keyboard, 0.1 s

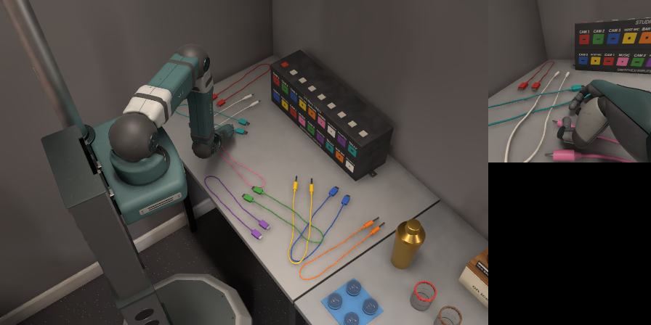R -187 1479 1315, -32 73 60, 88 0 48, 9, tips 17 30 106, 18 64 108, 6 44 74. Base. Camera 1497, -5 78 62, 100 6 0

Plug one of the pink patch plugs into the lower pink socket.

> a3 f6 s1
